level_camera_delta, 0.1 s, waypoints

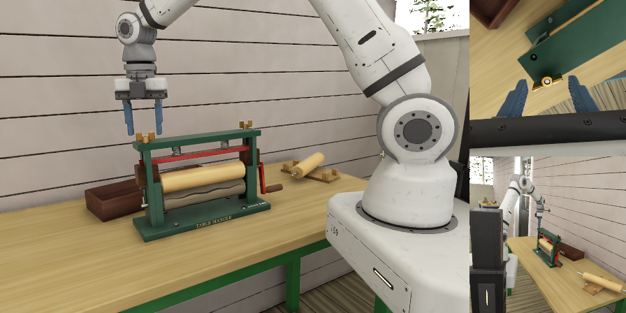R -218 120 767, -1 100 0, 100 1 4, 56. Base. Camera 390, -1 24 97, 100 2 0

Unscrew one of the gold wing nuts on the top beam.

R500509500500477500500
